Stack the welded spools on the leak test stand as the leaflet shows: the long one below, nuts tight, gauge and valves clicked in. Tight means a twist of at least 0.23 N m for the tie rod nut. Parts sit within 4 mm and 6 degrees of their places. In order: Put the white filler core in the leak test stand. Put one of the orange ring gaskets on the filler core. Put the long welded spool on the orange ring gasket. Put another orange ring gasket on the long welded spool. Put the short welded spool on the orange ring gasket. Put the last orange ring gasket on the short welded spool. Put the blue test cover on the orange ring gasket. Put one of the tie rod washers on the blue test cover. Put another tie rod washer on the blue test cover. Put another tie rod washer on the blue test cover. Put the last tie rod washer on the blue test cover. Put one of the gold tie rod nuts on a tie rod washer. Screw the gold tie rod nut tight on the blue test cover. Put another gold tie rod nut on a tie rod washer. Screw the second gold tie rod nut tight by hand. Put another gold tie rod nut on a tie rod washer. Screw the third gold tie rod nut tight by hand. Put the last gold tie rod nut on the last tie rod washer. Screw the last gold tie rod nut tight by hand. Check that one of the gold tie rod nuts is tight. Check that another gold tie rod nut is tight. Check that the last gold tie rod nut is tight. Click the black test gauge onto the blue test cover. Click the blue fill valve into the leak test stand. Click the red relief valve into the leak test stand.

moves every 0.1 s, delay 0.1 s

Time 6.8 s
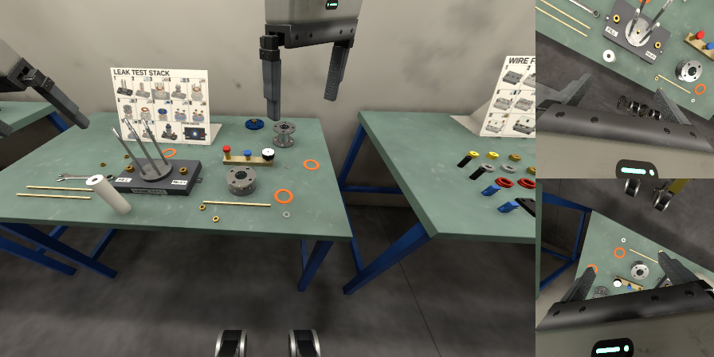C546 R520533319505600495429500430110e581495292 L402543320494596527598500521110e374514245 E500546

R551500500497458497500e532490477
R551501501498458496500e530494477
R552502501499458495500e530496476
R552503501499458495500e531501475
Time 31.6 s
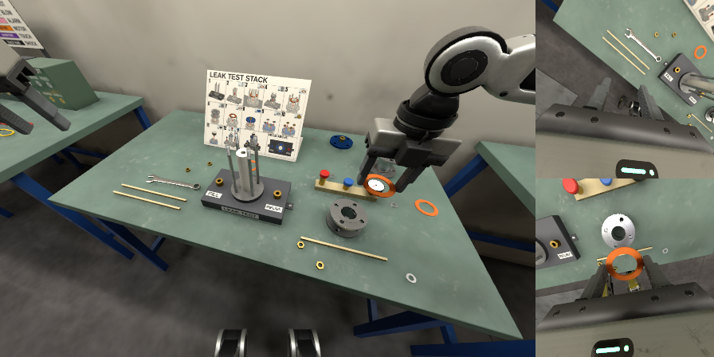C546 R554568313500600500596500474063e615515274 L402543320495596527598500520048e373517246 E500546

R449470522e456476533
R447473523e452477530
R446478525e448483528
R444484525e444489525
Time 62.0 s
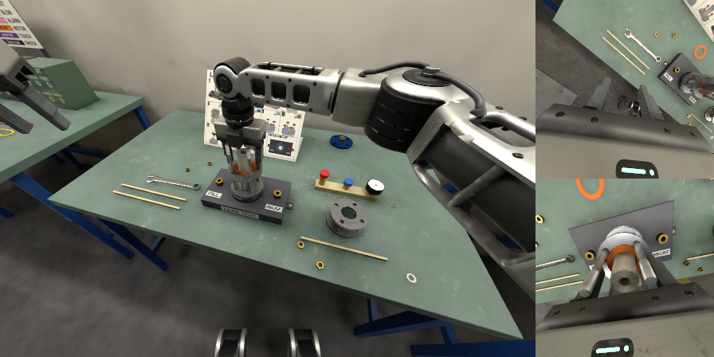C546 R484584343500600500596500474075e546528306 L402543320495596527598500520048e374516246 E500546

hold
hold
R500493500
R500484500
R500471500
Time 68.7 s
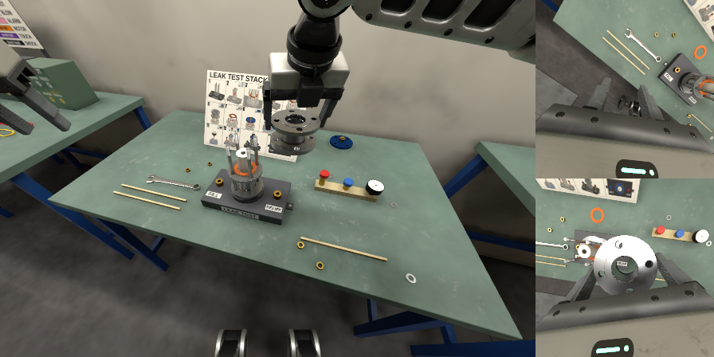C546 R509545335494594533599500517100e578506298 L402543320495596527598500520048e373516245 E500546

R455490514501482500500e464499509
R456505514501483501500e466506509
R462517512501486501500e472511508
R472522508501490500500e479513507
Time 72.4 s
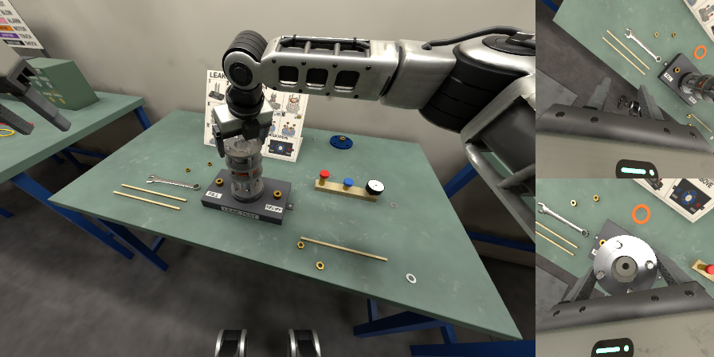C546 R483574344483594530587500549100e561522306 L402543320495596527598500520048e373516245 E500546

R500509499e499504501
R500502499e501501500
hold
hold
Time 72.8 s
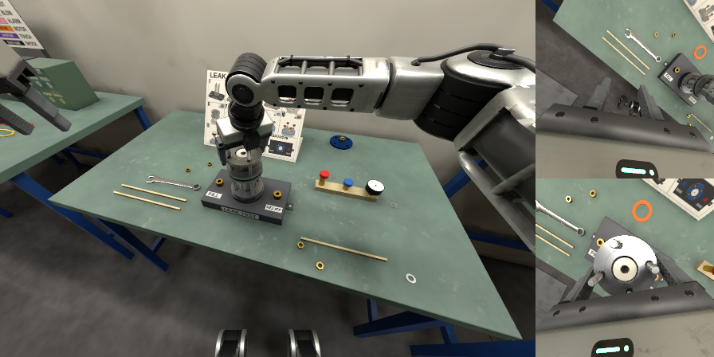C546 R483577344483594530587500549100e561524306 L402543320495596527598500520048e373516245 E500546

R500500500500500500514
hold
hold
hold
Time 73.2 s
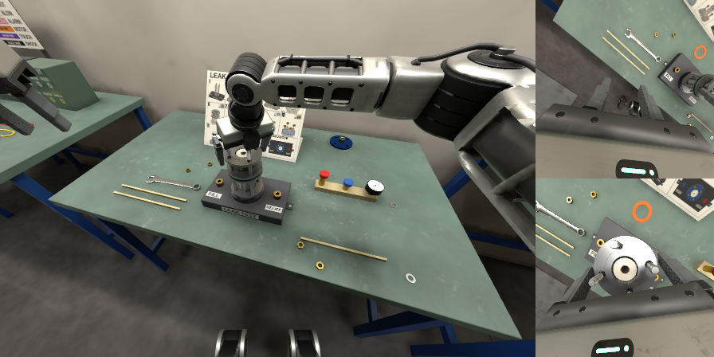C546 R483577344483594530587500549110e561523306 L402543320495596527598500520048e373516246 E500546

hold
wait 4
R500501500
hold
hold
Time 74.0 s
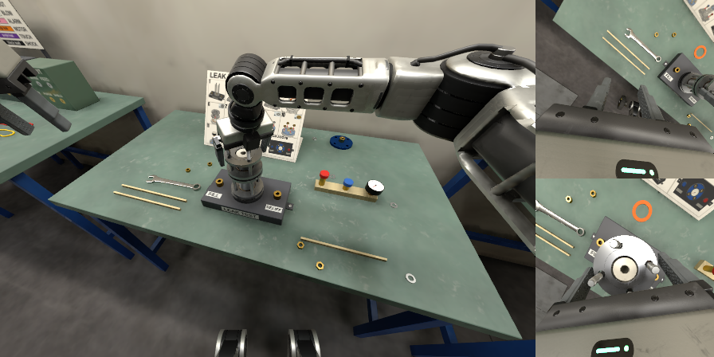C546 R483578344483594530587500549110e561524306 L402543320495596527598500520048e373516246 E500546

hold
R500492500
R501483500
R501470500
R504461501499500500500
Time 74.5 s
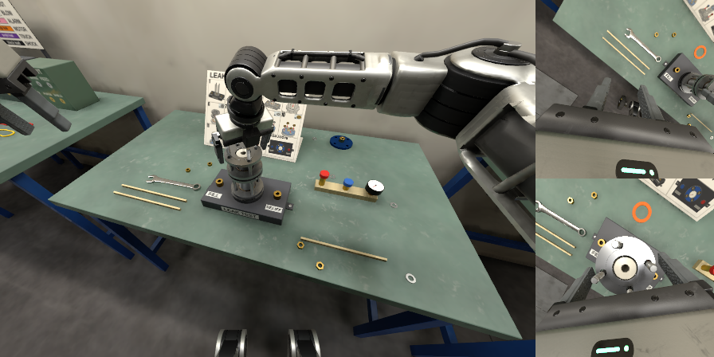C546 R483572344483594530587500549110e561520306 L402543320495596527598500520048e373516246 E500546

R515457504498502499500
R529460507497505498472e513478494
R544469509495508498500e523484493
R556480512493510497500e529491492
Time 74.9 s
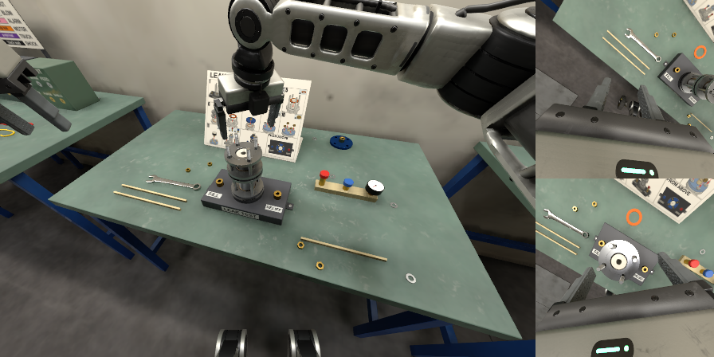C546 R490556346486595528589500546104e564513304 L402543320495596527598500520048e374516246 E500546

R562497513492511497500e531500493
R562512513492512497500e532507493
R559526512492512497500
R555535512492511498500
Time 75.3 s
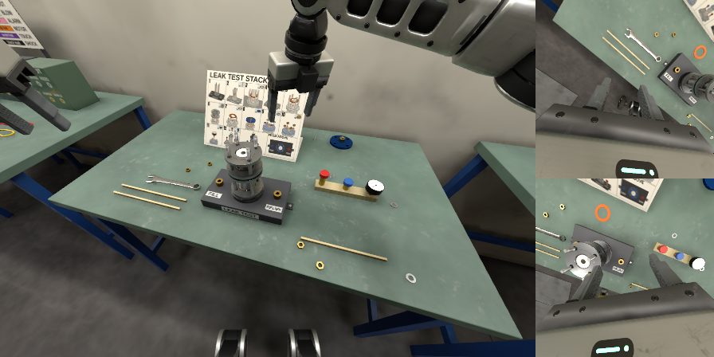C546 R516554351493598519595501530082e578513301 L402543320495596527598500520048e373516246 E500546

R551543511492512498500
R548546509492512498500
R544548508492511498500e513521496
R539545508493510499500e508518498
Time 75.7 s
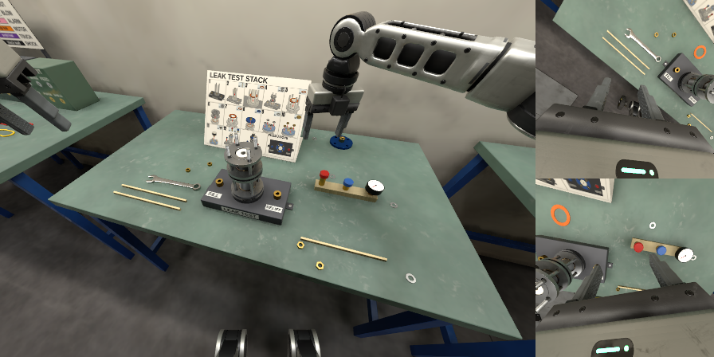C546 R539572356499600507599501512082e588523299 L402543320495596527598500520048e373516246 E500546

R528534506496507500500
R517522503498504500500
R508511501
hold
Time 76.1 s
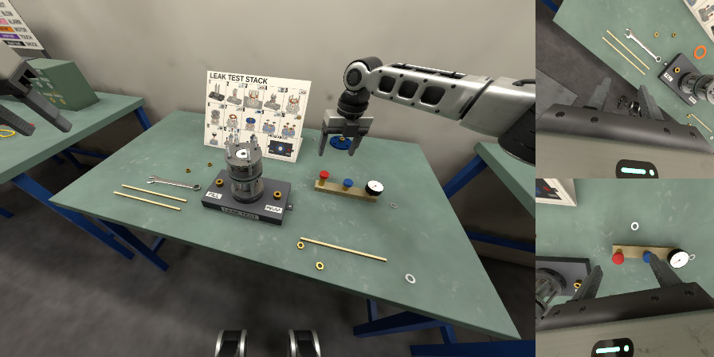C546 R552588359499600500600501501082e591530298 L402544320495596527598500520048e373516245 E500546

hold
hold
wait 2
R499499501
hold
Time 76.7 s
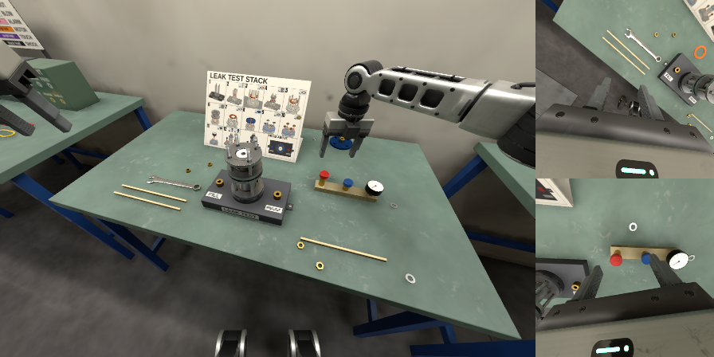C546 R552589359500600500600500501082e591530298 L402544320495596527598500520048e373516245 E500546

hold
hold
B501500497
B502500489
B504500477
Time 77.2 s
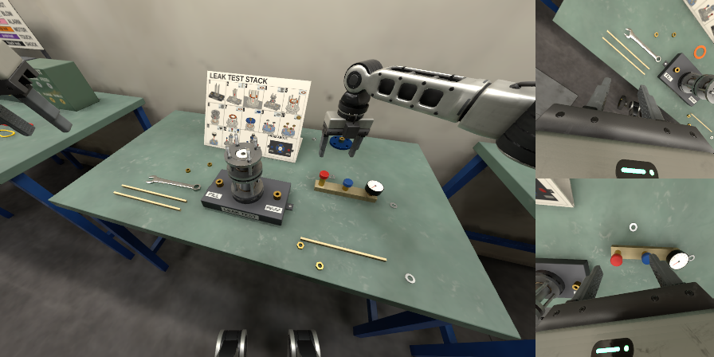C546 R552588359500600500600500501082e591530298 L402544320495596527598500520048e373516246 E500546

R502500500 L501500501 B506500464
B508500453
L501500501 B510499444
B512499436
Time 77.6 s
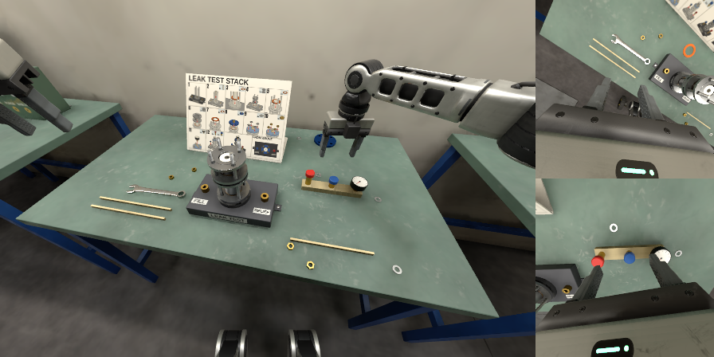C546 R553588359500600500600500501082e591530298 L402544320495596527598500520048e374516246 E500546

R501501499 B513499431
B513499427
L501500500 B513499425
B513499426
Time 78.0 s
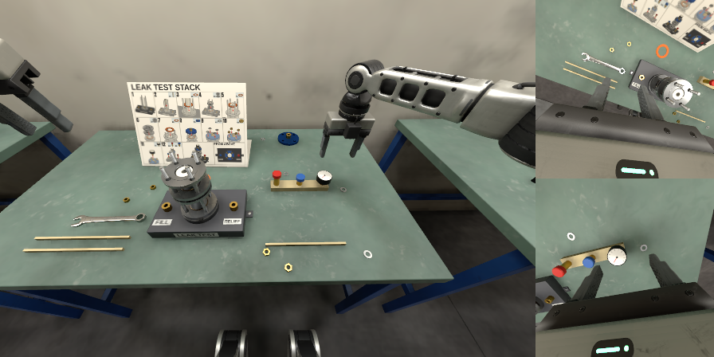C546 R553588359500600500600500501082e592530298 L402544320495596526598500520048e374516246 E500546

B512499429
B512499433
B511500439
L499500500 B509500448
